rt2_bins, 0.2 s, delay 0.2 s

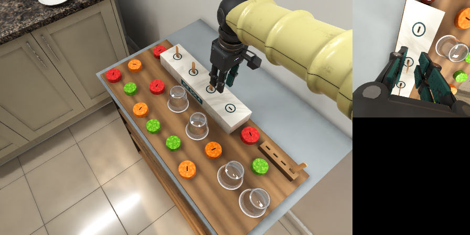R 802 -135 1025, 1 1 -100, -88 48 -1, 26. Camera 360 -203 1566, 44 23 -87, 41 -91 -3

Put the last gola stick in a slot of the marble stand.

0 108 89 129 130 126 128 196
